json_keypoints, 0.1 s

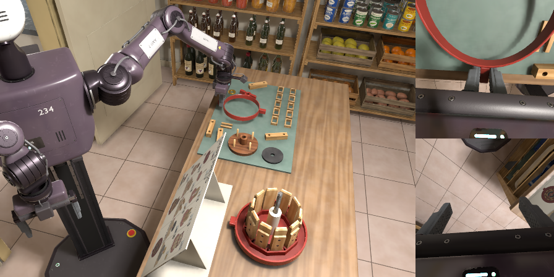R 321 -34 1097, 0 0 -100, 0 100 0, 110. L -122 724 905, -1 -1 -100, 71 -70 0, 14. Base. Camera 913 80 1856, -63 35 -70, 47 88 2
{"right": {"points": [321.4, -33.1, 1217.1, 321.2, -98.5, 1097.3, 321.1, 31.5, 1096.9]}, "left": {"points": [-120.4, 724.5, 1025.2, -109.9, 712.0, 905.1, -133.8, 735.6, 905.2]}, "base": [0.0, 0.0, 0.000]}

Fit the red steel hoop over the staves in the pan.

{"right": {"points": [321.1, -34.5, 1217.1, 321.0, -99.8, 1097.3, 321.0, 30.2, 1097.0]}, "left": {"points": [-95.6, 718.6, 1060.4, -89.3, 710.4, 940.5, -102.1, 725.8, 940.4]}, "base": [0.0, 0.1, 0.000]}
